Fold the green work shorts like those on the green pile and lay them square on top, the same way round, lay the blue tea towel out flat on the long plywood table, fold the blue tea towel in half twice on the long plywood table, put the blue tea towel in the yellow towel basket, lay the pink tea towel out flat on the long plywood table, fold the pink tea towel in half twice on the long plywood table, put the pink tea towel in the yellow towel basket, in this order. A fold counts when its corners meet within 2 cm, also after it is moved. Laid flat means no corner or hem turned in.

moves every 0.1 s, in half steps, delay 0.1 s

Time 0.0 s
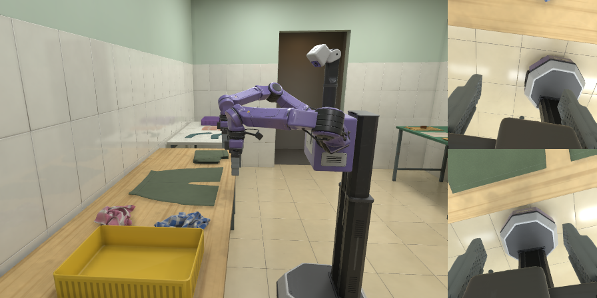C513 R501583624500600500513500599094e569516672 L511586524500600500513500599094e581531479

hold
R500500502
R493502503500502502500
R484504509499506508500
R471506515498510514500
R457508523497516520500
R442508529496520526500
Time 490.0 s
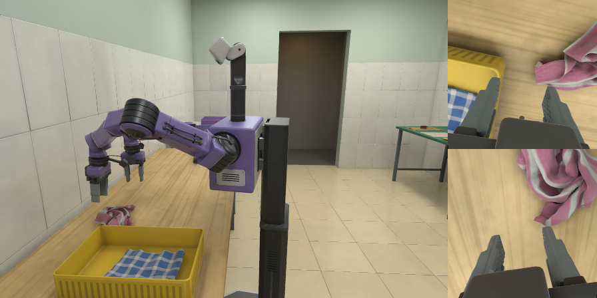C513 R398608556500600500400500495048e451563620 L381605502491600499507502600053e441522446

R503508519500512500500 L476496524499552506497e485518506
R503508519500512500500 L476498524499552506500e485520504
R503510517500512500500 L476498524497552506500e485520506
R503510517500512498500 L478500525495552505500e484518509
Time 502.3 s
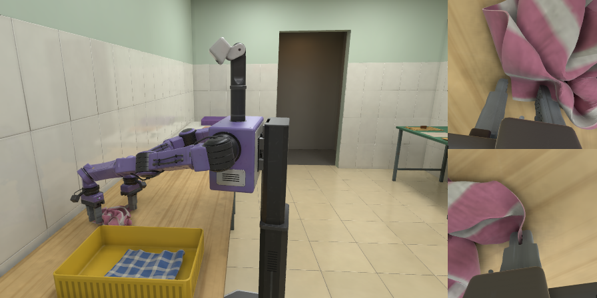C513 R389648568500600500543500591002e452572619 L356649540504600498586496449035e428573507

hold
hold
L500502500
L500504500
L502506498
L502504498500500500494
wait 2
L500504500
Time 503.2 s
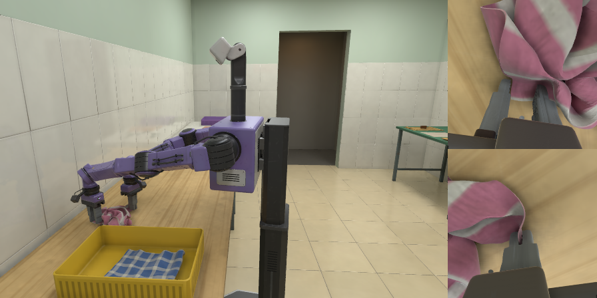C513 R389648568500600500542500591002e452572619 L356649540504600498586496449029e427573506

hold
hold
hold
hold
hold
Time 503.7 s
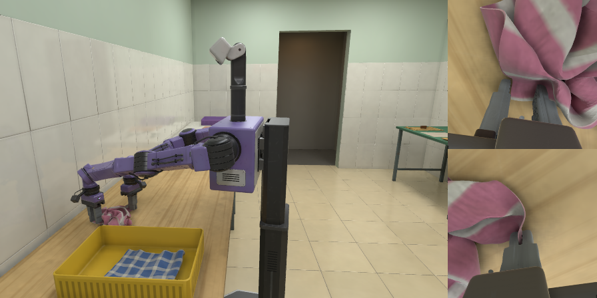C513 R389648568500600500542500591002e452572619 L356649540504600498586496449029e427572505

hold
R500492500 L500496500498500500490
R502484500 L502488500498500500490
R506470499 L506474501500500500490
R508458499 L510460500500500500490
R511450498e499476516 L514450498500500500495
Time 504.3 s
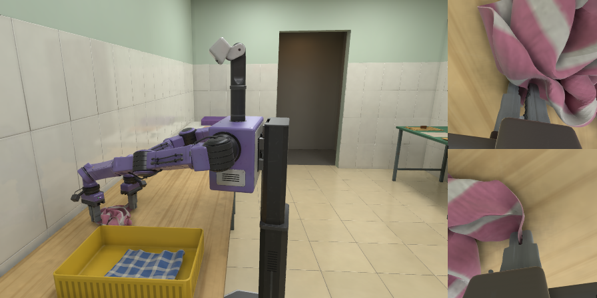C513 R389646569500600500543500591002e452570620 L356648540504600497586495449010e426571504

R512448500e501474518 L518446499500500500491
R510454500e503482517 L516452499
R508464499 L512462500
R504476499 L508476499
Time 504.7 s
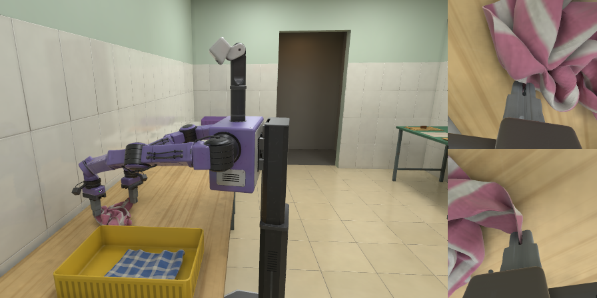C513 R391638568499600500542500591002e453566623 L359640540504600497586495449002e422562495

hold
hold
hold
hold
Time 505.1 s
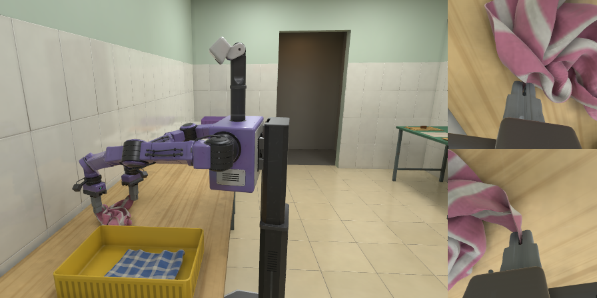C513 R391635568500600500542500591002e453565623 L360637540504600497586495449002e422559493

L500498500
R502498500500498500500 L500496500
R502494502500494500500 L500492500502500502500
R502488502500490500500 L502486500
R501482504502486502500 L502480498502498502500
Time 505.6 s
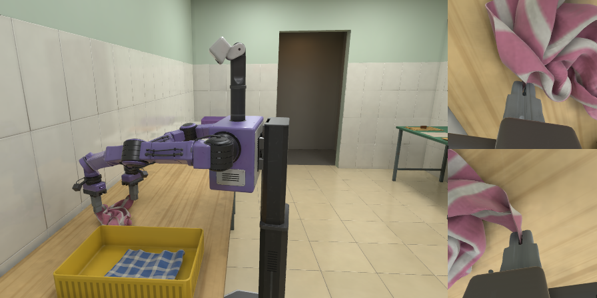C513 R391635568500600500541500591002e453565623 L360637540503600497586496449002e422559493

R501478504502482502500 L504476499502498502500
R501474506502478502500 L505470497504498503500
R503468509504474501500 L505464497503498505500
R502462511504470501500 L507458495503496505500
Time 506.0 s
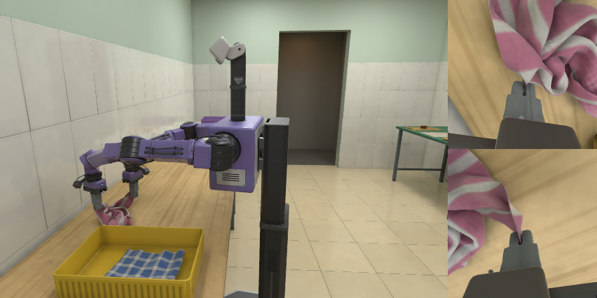C513 R391632569499600501532500595002e453564625 L360633540502600499586498450002e421556490

R504458513504466503500 L509452495505496505500
R504454515504464503500e508486522 L509450495505496505500
R503452517504464503500 L509448495505498505500
R503450519504464503500 L511446496505496507500e502468462
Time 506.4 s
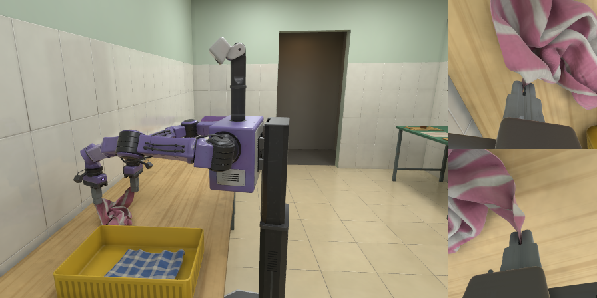C513 R392624571497600503512498599002e454560628 L361625539499600501587502451002e422548483

R505450521504464503500 L511446496e508466463
R505450521504462503500 L511446494505496507500e506468463
R504448523506460503500 L511444494505496507500
R505448527508458503500 L513446494505494507500
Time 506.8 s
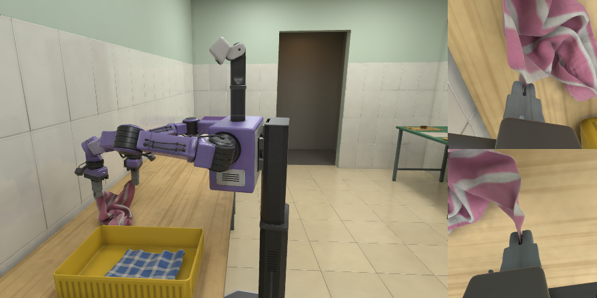C513 R392617574495600504495496600002e455558630 L363618538495600503588506453002e422544479

R505446529509456506500 L513444494505492509500
R506444534509454506500e517482531 L515444493505492509500
R506442536509452506500e517484531 L515442493504492511500
R507442540511452506500e522484536 L518440491504492511500
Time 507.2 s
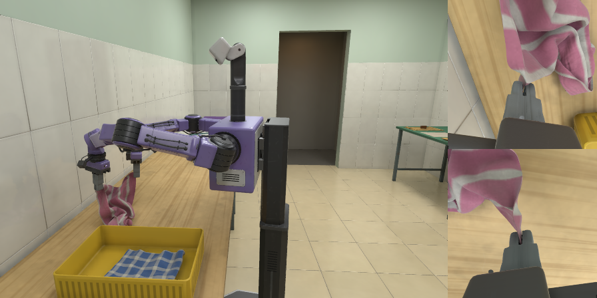C513 R393609579491599506472491595002e457555634 L365609537490599506589511457002e424538473

R507440544511452508500e524484539 L518440491504490511500
R507442544511452508500e522486536 L520442491505490509500
R507442544511452508500e524488537 L519442493505490509500
R507442544511452506500e525488535 L519442493505490509500
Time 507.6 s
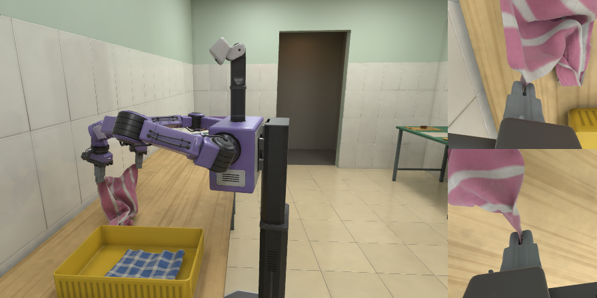C513 R394600585485598509448485584002e460552640 L367600536484598508591517462002e427532467

R505442541511454506500 L519444495504492511500
R504442537511456508500 L517444495504492511500
R502444533511460508500 L517444497504492513500
R501446533510466510500 L517446497504492513500
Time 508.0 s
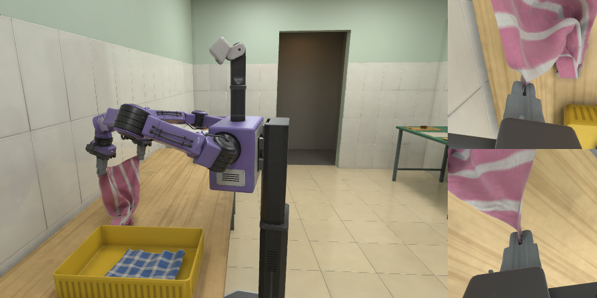C513 R395591592478597510430478568002e464550645 L370591535478597509591523466002e430527463

R501448531510468510500 L517446497504492513500e522474477
R501448531510472512500 L516448499504492513500e520478477
R501448529510472512500e517498519 L516448499504492513500
R499448528510474512500 L514448498504492513500
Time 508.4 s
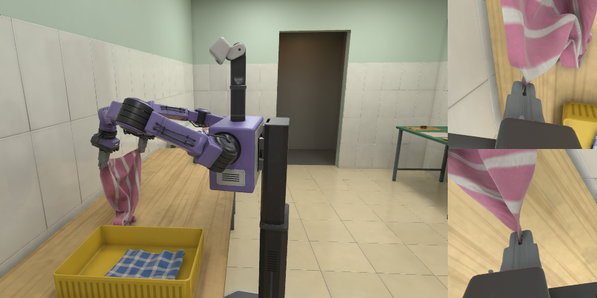C513 R395582597470595511420469552002e468548650 L373582535470595510591531471002e435521459

R500450526512474510500 L514448498504494515500
R498450526512474510500 L514450498504494515500
R498450522510474512500 L514452498502494514500
R499454520510474512500 L514454498502492513500
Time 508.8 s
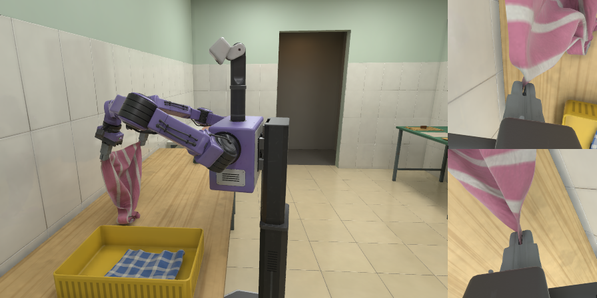C513 R395575600464593512416463540002e470548652 L375575534464593511589538475002e437519457

R499458520509476510500 L514458498502494511500
R499462516509480510500 L512462500502494511500
R498468514507482507500e507504507 L510468500503496509500
R498474510507486507500 L506474499503496509500
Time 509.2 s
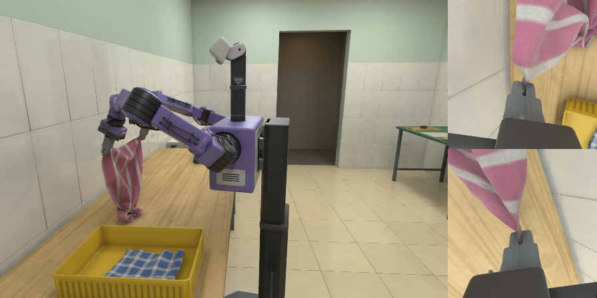C513 R395568604457590511414456526002e473547655 L377568534457590510587544478002e441514455

R499480508505488505500 L506480499
R499486506 L504486501501498504500
R499490504502494502500 L504488501
L502494500500498502500
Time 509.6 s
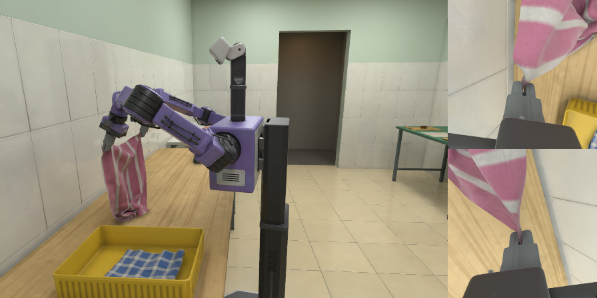C513 R394565605455589511414453521002e473547655 L378565534455589511586546480002e442513454

hold
hold
hold
hold
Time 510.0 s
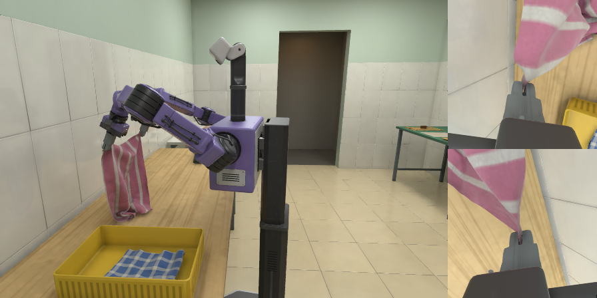C513 R394565605454588510414453520002e474547655 L378565534454588510586547480002e443513455

hold
hold
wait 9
R500494502502500502500 L500494502502500502500
R499488506501500504500 L497488506503502505500
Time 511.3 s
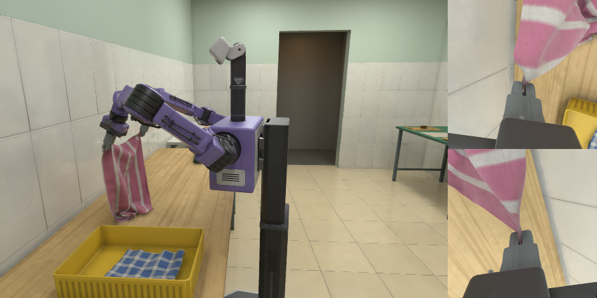C513 R394565605454588510414453520002e474547655 L378565534454588510586547480002e443513455

R498476512503502509500 L492476511505502509500
R497464518504504513500 L489464518504504515500e502498502
R496452526505504519500 L486452524505504519500
R495444530506504521500 L483442530506504523500
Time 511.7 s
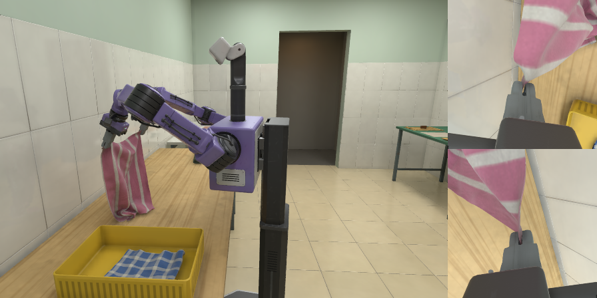C513 R394562606451586512416450520002e474546656 L377562535451586512584550480002e443512455

R495438532508504524500e516496513 L480438531508504524500
R497436532508506526500 L480434531508506526500
R496436534508506526500 L480434531508506526500
R494436534508506526500 L478436531508506526500
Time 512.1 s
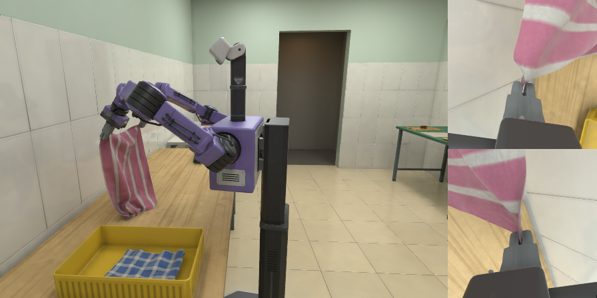C513 R393553611442580516423439520002e477545658 L374553540441579516577561480002e444511456

R494434534508506526500 L480436533508506526500e502494511
R494434534508506526500 L480434533508506526500e500494512
R497434532508506526500 L480434533508506526500e500494512
R497434532508506526500 L480434531508506526500e502492513
